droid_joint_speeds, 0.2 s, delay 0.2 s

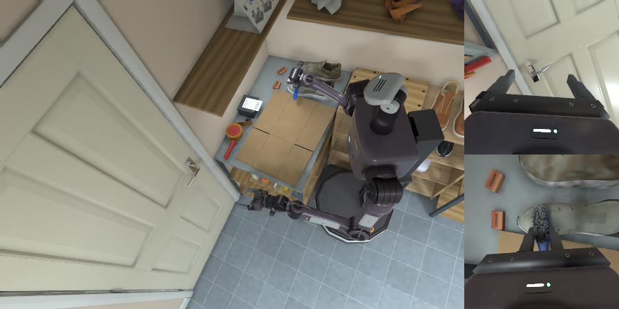R joints -10 18 42 108 -9 -100 -102, 313 -601 924, -7 -41 -91, -95 31 -6, 28. L joints 8 17 -18 99 -6 -25 -10, 659 128 997, 93 -28 -25, 37 78 50, 110. Torso joints 783. Base. Camera 391 552 2394, 21 -43 -88, -97 0 -23

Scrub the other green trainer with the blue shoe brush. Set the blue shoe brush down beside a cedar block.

[0.24, 0.19, -0.20, -0.40, 0.01, 0.11, 0.10, 0.83, -0.01, 0.00, 0.00, 0.01, 0.00, 0.00, 0.00, 0.00, 0.000, 0.000, 0.000, 0.00]
